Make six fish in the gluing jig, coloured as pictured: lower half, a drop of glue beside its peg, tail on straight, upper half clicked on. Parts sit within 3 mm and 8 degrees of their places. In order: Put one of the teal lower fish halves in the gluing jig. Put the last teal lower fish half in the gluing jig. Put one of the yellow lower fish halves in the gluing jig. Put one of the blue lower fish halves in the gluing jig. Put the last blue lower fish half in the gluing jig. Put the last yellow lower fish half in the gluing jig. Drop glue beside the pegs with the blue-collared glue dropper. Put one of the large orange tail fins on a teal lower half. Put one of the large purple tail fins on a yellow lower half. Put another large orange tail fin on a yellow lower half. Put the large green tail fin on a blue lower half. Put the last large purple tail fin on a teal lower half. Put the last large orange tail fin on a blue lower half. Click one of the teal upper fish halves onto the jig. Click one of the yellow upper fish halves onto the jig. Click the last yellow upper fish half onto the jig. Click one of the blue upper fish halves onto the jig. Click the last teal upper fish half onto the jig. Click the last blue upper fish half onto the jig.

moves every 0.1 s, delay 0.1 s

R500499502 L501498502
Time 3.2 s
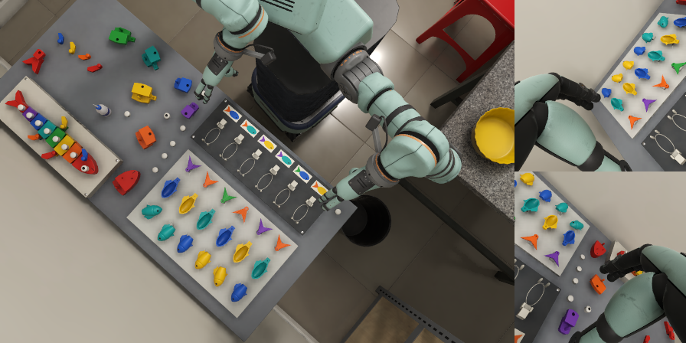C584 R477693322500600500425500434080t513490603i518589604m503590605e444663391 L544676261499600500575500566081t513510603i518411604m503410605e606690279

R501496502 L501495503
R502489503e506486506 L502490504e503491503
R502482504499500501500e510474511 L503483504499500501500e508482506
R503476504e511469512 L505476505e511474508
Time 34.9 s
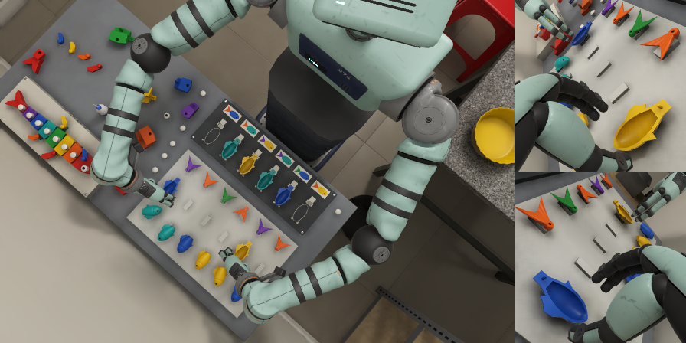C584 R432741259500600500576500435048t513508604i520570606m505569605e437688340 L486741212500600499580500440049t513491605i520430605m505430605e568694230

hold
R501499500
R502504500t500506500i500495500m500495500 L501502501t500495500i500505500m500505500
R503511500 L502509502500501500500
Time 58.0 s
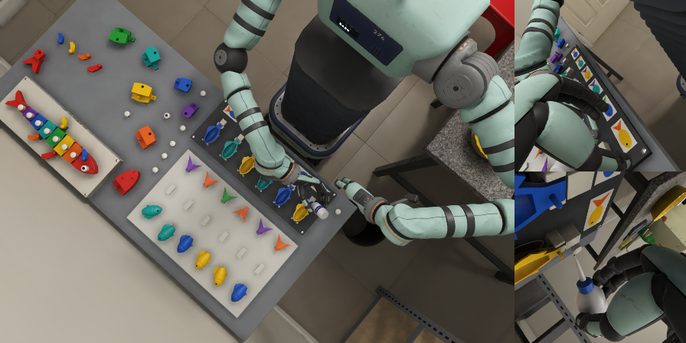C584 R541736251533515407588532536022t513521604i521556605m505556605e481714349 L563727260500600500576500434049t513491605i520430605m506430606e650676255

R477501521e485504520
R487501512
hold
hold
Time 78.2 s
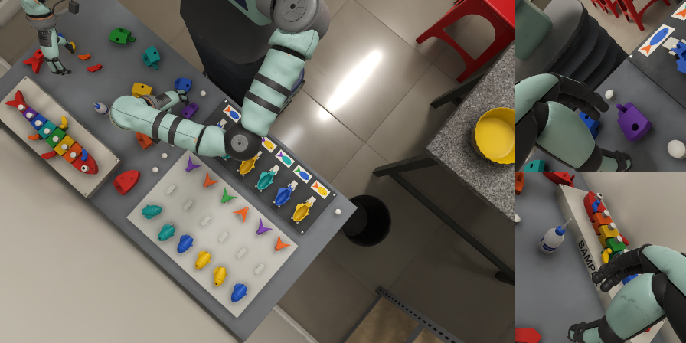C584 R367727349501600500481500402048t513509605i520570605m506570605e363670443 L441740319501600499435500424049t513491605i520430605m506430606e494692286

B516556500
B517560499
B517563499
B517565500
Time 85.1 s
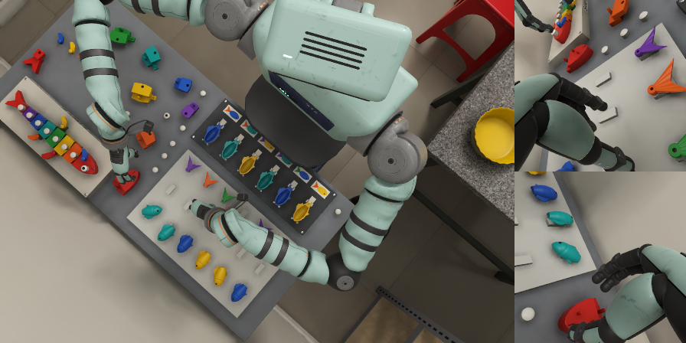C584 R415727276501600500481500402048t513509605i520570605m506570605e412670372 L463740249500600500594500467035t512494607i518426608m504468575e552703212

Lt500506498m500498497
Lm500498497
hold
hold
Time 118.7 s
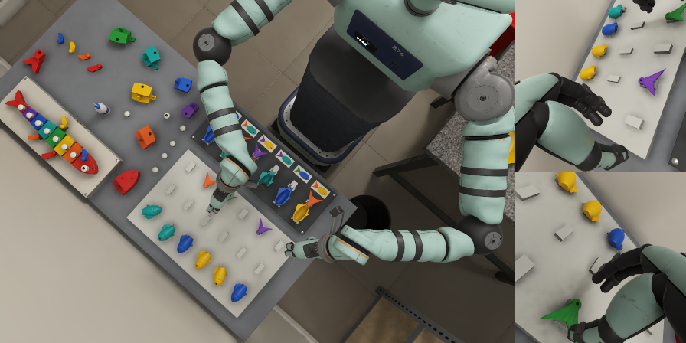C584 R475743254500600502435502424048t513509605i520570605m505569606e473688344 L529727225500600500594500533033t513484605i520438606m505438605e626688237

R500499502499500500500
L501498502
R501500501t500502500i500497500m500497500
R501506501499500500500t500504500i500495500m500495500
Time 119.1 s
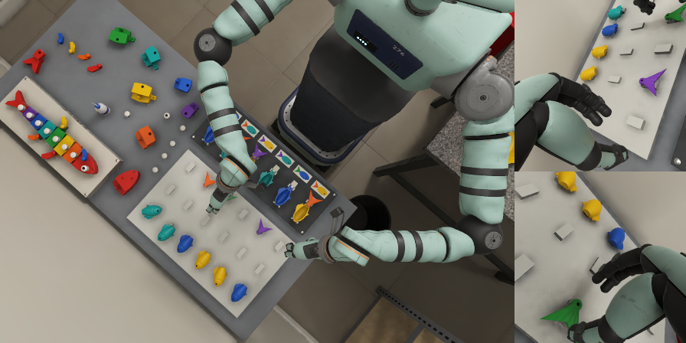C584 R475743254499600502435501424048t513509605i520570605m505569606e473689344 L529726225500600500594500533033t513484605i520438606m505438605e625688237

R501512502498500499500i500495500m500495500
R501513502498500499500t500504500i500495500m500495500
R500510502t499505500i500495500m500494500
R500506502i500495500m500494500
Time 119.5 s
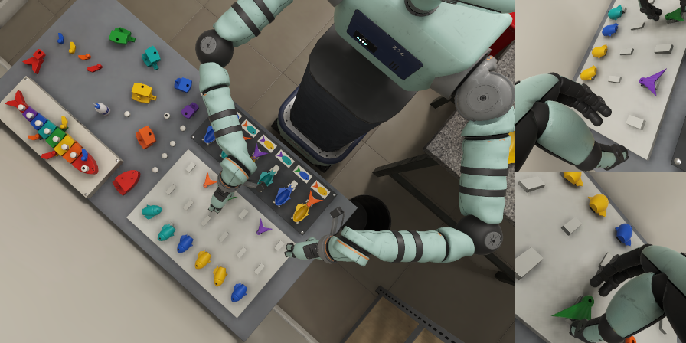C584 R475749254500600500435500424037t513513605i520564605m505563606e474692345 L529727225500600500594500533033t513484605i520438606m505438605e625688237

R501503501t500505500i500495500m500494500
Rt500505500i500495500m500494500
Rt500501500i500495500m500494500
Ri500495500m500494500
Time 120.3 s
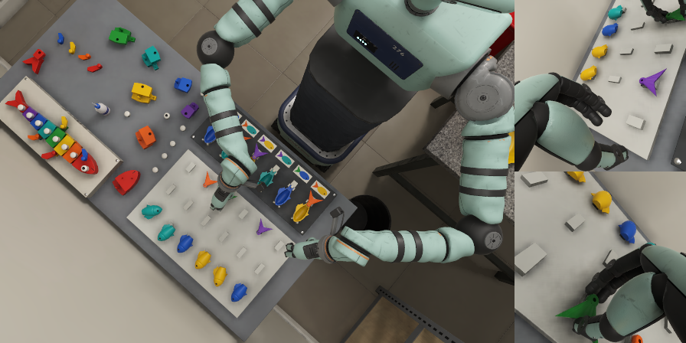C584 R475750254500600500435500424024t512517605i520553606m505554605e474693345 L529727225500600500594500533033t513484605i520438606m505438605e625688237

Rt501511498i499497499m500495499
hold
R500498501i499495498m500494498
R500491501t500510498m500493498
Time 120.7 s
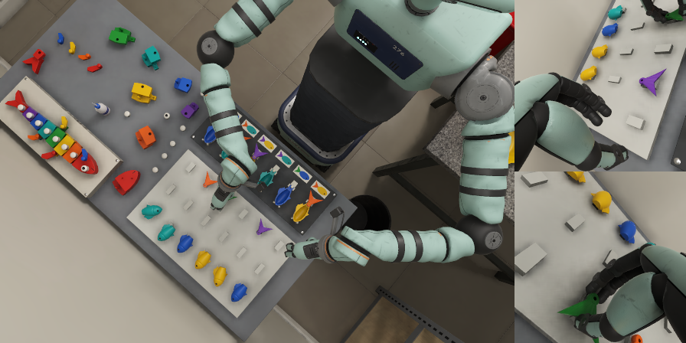C584 R476750254500600500435500424021t513519604i520554606m505554606e474693345 L529726225500600500594500533033t513484605i520438606m505438605e625688237

R501482502t501511498i499494498e497489499
R508474503
R519472505
R533481508
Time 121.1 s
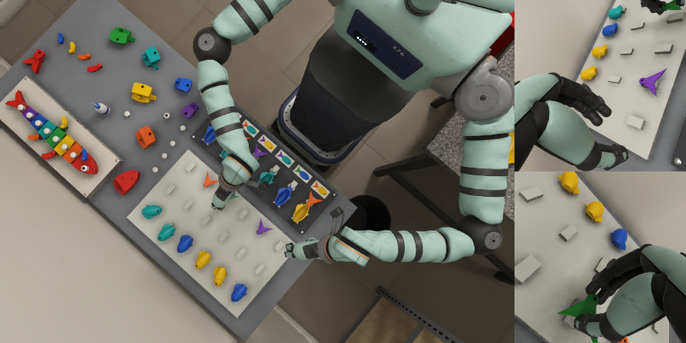C584 R478742255500600499435500424020t513519605i520553605m505552606e473689345 L529727225500600500594500533033t513484605i520438606m505438605e626688237

R543493510
R548498510
R549499510501500500500
R549499510e513501484
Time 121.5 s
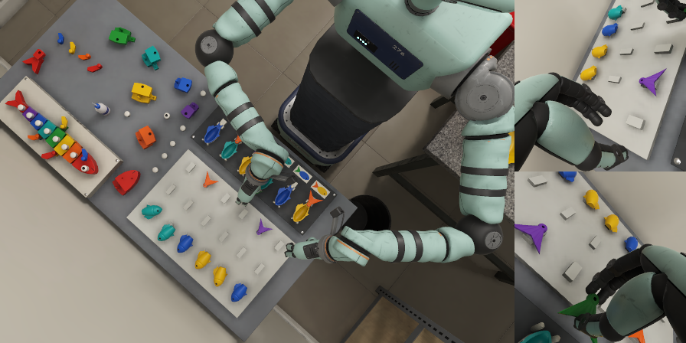C584 R497739259500600499435500424020t513519605i520552605m505552606e474689343 L529727225500600500594500533033t513484605i520438606m505438605e625688237

R549498510
R547498510
R543499509500501500500t500512497i499495499m500493497
R534501507
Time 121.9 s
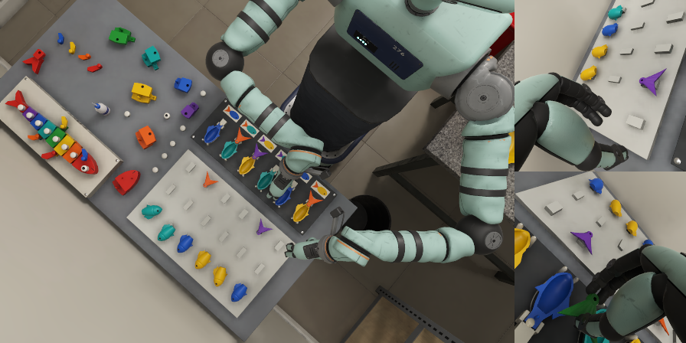C584 R518739263500600500435500424020t513519605i520552605m505552606e480689336 L529726225500600500594500533033t513484605i520438606m505438605e625688237

R524502506
R512501504
Rt500509498m500496498
Rt500507499i499495499m500497499
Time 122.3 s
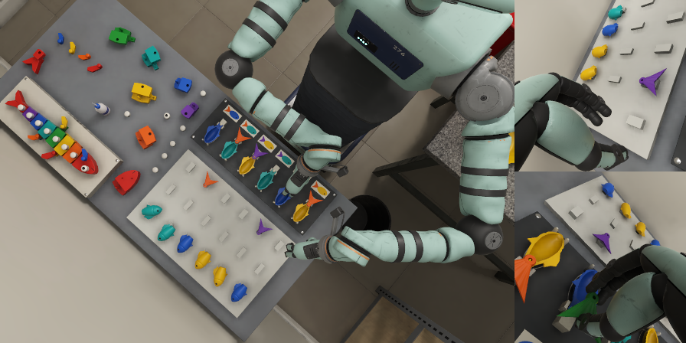C584 R527741265500600500435499424020t512520604i520553606m505551605e486691332 L529727224500600500594500533033t513484605i520438606m505438605e625688237

hold
Rt501508499
hold
hold
R500498502
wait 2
R499504501499505501500
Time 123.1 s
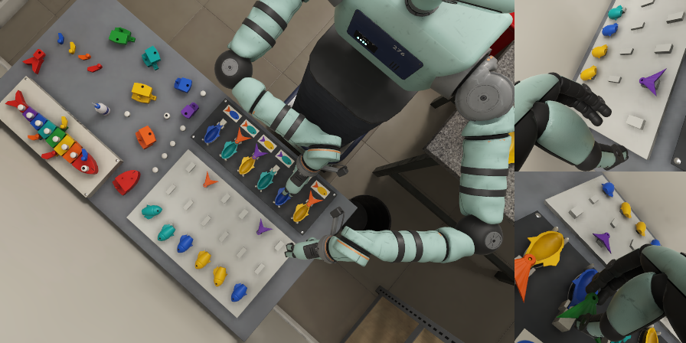C584 R527740265500600500435500424020t512519605i520553606m505551605e486691332 L529727225500600500594500533033t513484605i520438606m505438605e625688237

R499509501497509501500
R500510501497506501500
R500508501
R500505502
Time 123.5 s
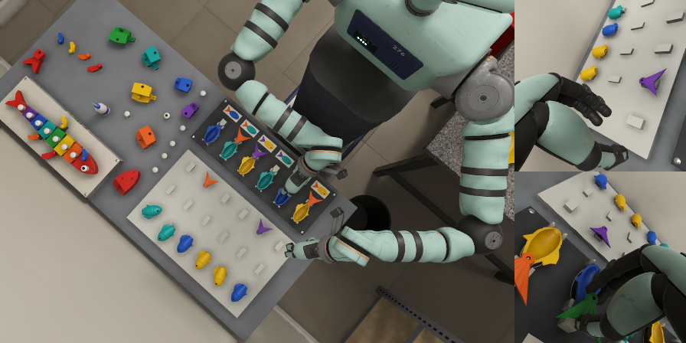C584 R526744264499600497429497430020t512519605i520553606m505551605e487693332 L529727224500600500594500533033t513484605i520438606m505438605e625688237

R500503502
R500503502
R500502501
R500500501
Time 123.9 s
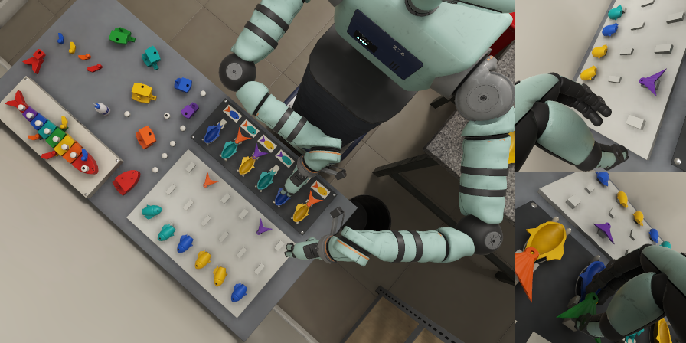C584 R526747264498600497428497430020t512519605i520553606m505551605e488695332 L529726225500600500594500533033t513484605i520438606m505438605e625688237

hold
hold
R500498503500500501500t502506499i499496499m500497499
R500498504500500502500t501502500i500499500m500499500
R500499502t500499500i500501500m500501500
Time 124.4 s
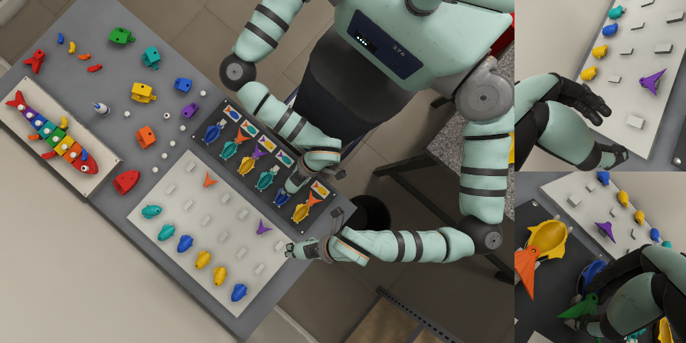C584 R526747265498600497429496430020t512519605i520553606m505551605e488695332 L529727225500600500594500533033t513484605i520438606m505438605e625688237

R499499500t499499500i500501500m500501500
R498498499t499498500i500502500m500502500
R498498499t500498500i500503500m500503500
Rt500495500i500507500m500507500
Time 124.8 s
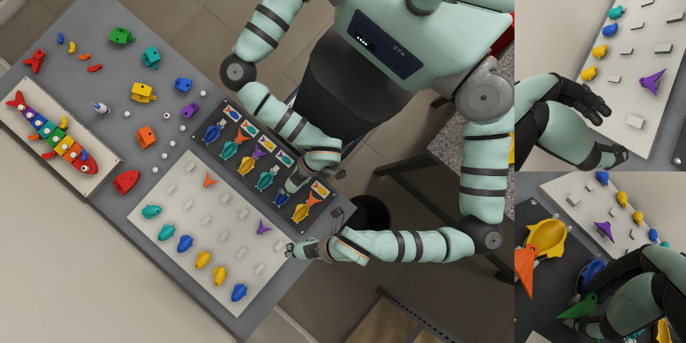C584 R526747264497600497429495430024t512517605i520555606m505553605e488695332 L529727225500600500594500533033t513484605i520438606m505438605e625688237

Rt501496499i500507499m500508499
R501498503i500504499m500506499
R502497504t501501500m500503500
R502494503t500504500
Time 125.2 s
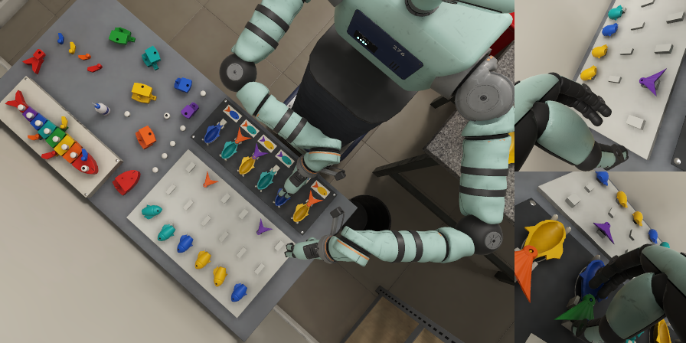C584 R526747264497600497429495430036t512513604i520562605m505561605e488695332 L529727225500600500594500533033t513484605i520438606m505438605e625688237

R501490503
hold
hold
R500498501
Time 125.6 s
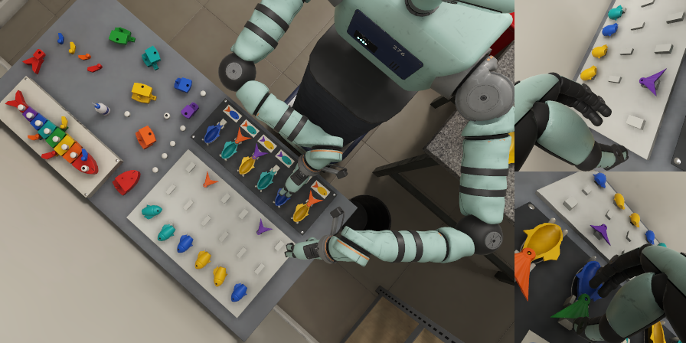C584 R526745265497600497429495430033t513516604i520562605m505562605e488694332 L529726225500600500594500533033t513484605i520438606m505438605e625688237

hold
R500497501t500497500i500503500m500503500 L499498501t500502500i500498500m500498500
R497490502t500492500i500508500m500508500 L496500502500498500500t500507500i500492500m500492500
R491483502 L492502504500496500500t500507500
R475486502500499500500t500495500 L488504505499494500500
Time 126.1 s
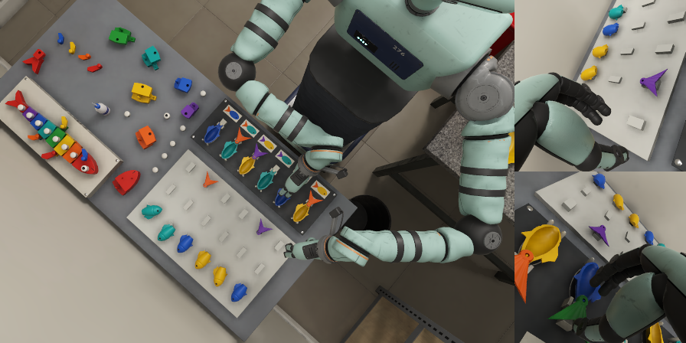C584 R526743265497600497429495430039t513514604i520565605m505565605e487693332 L529727225500600500594500534038t513486605i520435606m505435605e625688237

R458492503501498499500 L485506505499491500500
R448496503501498499500e473493526 L480508506500489500500
R445498503500498499500e475493527 L476509508500487500500
R445499503500498500500 L475510508500486500500
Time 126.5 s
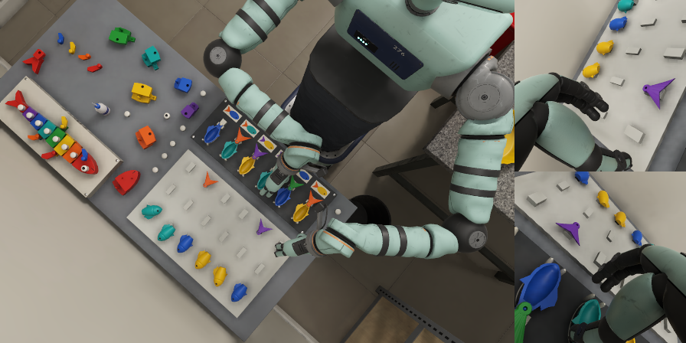C584 R509739265498600498430497429048t512509604i520570605m505570605e477689340 L522730226500600500589500546048t513491605i520430606m505430605e617691238

R446498503501498500500 L474511508499485500500
R446498503501498499500 L474511508499485500500
R446499503500498499500 L476511508499486501500
R447498503500498500500 L479511507499487501500
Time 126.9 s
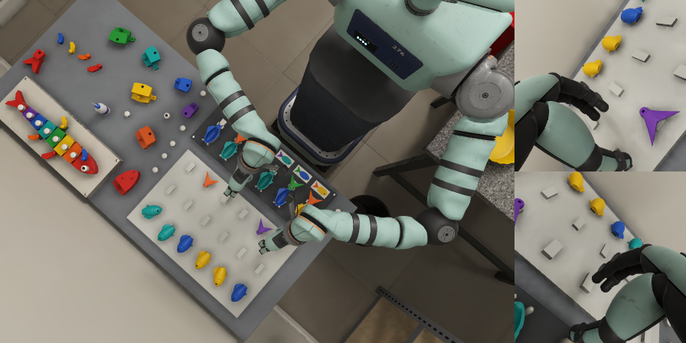C584 R485740266499600499432499426048t512509604i520570605m505570605e469687351 L510736229501600500576499565048t513491605i520430606m505430605e603694241

R451499503500498500500 L485511505500489500500
R464505502 L491510503500494500500
R479510501500499500500 L496509502499498501500
R491507501 L500505501
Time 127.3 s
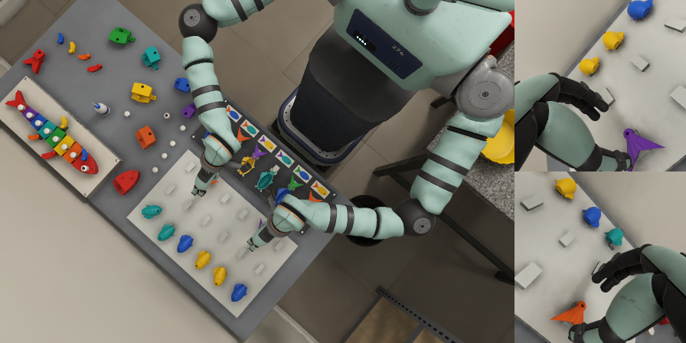C584 R464741266500600500434500425048t512509604i520570605m505570605e465687358 L503741231501600500565500576048t513491605i520430606m505430605e594697246

R499501501500500501500 L501500501500500500500
hold
hold
hold
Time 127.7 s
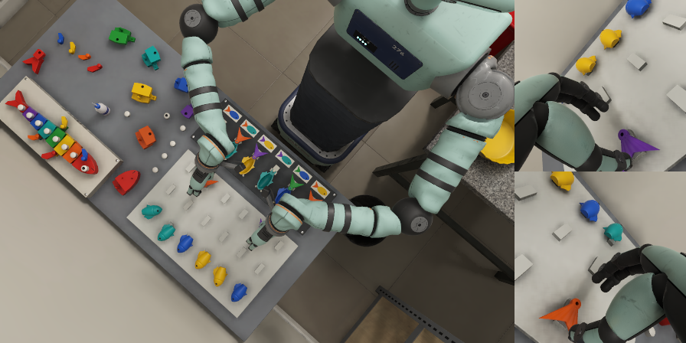C584 R461743266499600500435500424048t512509604i520570605m505570605e465688358 L502743231500600500565500576048t513491605i520430606m505430605e593698246

hold
R502499500
hold
hold
hold
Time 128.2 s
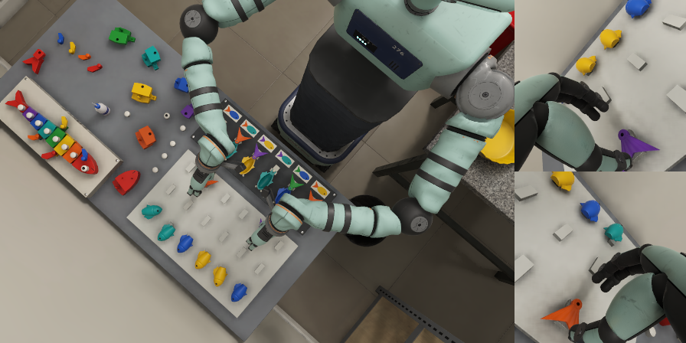C584 R462743266499600500435500424048t512509604i520570605m505570605e465688358 L502743231500600500565500576048t513491605i520430606m505430605e593698246

R502506500500499499500t500506500i500495500m500495500 L502507501t500494500i500505500m500505500
R502513500 L503514501
R501513500t500506500i500495500m500495500 L502514501t500494500i500505500m500505500
R501510501t500504500i500495500m500495500 L501511501t500496500i500505500m500505500
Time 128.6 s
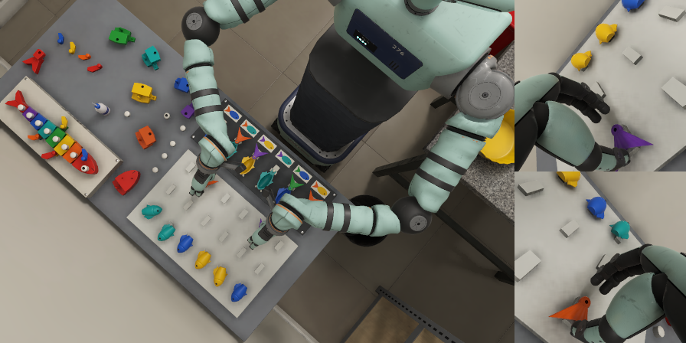C584 R462747266500600500435500424039t513514604i520566605m505566605e466690357 L503747231500600500565500576039t513486605i520434606m505434605e593700247

R501507501t500504500i500495500m500495500 L501506502t500496500i500506500m500505500
R501503501t500504500i500495500m500495500 L501502502t500495500i500506500m500505500
Rt500504500i500495500m500495500 L501500501t500495500i500506500m500505500
Rt500504500i500495500m500495500 Lt500500499i500506500m500505500
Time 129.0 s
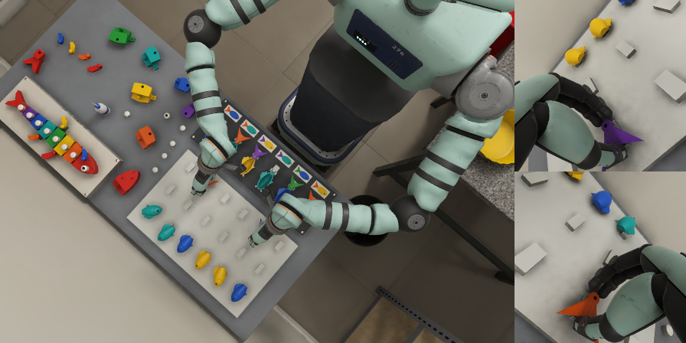C584 R462750266500600500435500424029t513518605i520560605m505560605e467692357 L503750231500600500565500576029t513482605i520441606m505440605e593702247

Rt500499500i500495500m500495500 Li500506500m500505500
Ri500495500m500495500 Li500506500m500505500
Ri500495500m500495500 Li500501500m500505500
Ri500495500m500500499 Lt500499500i500502499m500501499
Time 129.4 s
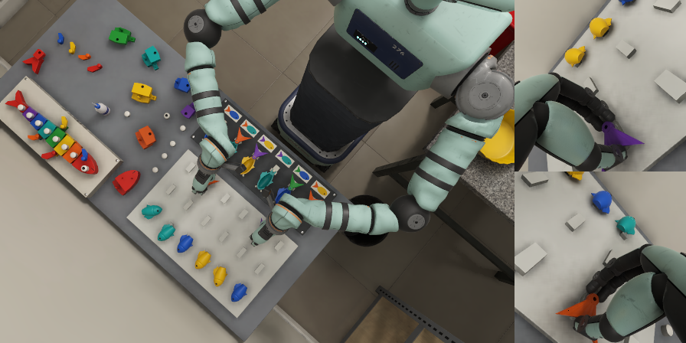C584 R462750266500600500435500424024t513517605i520554605m505554606e467692357 L503750231500600500565500576025t513483604i520446606m505446606e593702248

Rt500505499i499500499m500499499 L501499501t500494500i499504499m500501499
Rt501510498i499499499m500497499 Lt501492499i499505499m500502499
Rt501513497i499497498m500495498 Lt501492499m500503499
R501497501t501511498i499495499m500494498 L501498501i499505499
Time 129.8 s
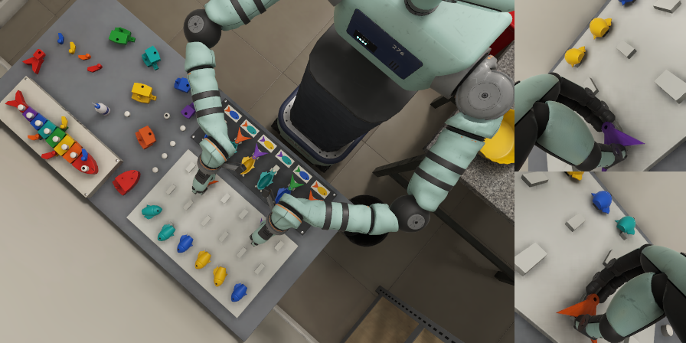C584 R462750266500600500435500424022t513519604i520553605m505554605e467692357 L503750231500600500565500576023t513482604i520447606m505446605e593702248

R501489500e498492497 L501490501t501492499i499506499m500504499
R501480502 L501480503t501491499i499507498e500490495
R503474513t500510498 L504474512t501489498i499507498m500505499
R506473525 L507473524
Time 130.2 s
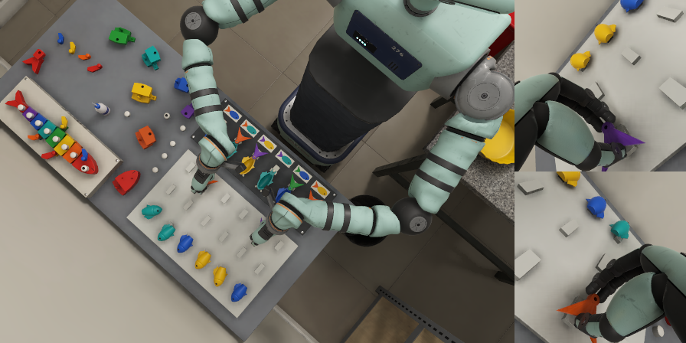C584 R462745267500600500435500424020t513520604i520552605m506554605e465689358 L503745232500600500565500576021t513481605i520448606m505447605e594700246

R510483539 L510483538
R512494549 L512493548
R512499553 L513498552
R512499553501499499500 L513500553501500500500
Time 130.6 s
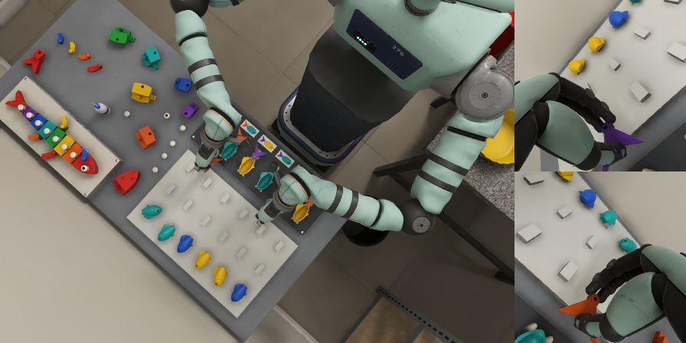C584 R466739285500600499435499424020t513520604i520552605m506554605e460684372 L507739249500600499565501576021t513481605i520448606m505447606e595699246

R512499552 L513500552e492508508
R511499549 L512499548500500500500
R510501539 L510501538
R508502528 L508503528
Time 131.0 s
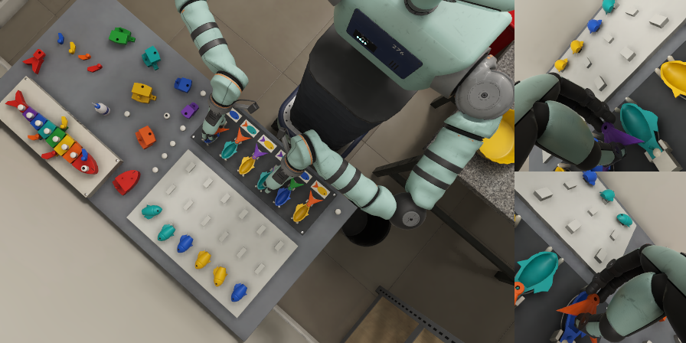C584 R470739306500600499436500423020t513520604i520552605m506554605e457680391 L512739271499600499565501576021t513481605i520448606m505447606e592703249

R504501515 L505501514
L502499504
hold
hold
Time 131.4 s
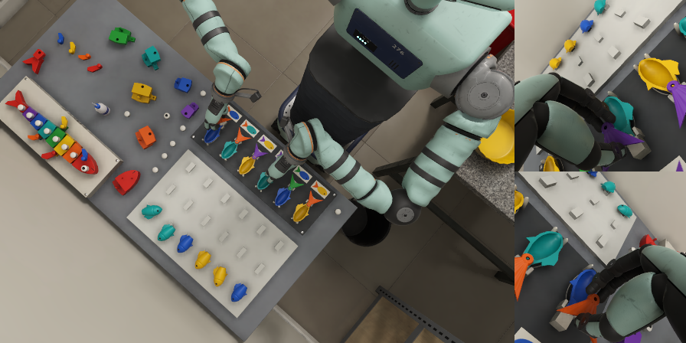C584 R471740312501600500436500423020t513520604i520552605m506554605e458679397 L513741276499600500565501576021t513481605i520448606m505447606e590705251

R502506500500496501500 L500504502500502501500
R503512500500493502500t499510498i500496499m499493497 L499509503500503501500
R502511500 L500509502500502500500
R501508500 L501508500500501500500
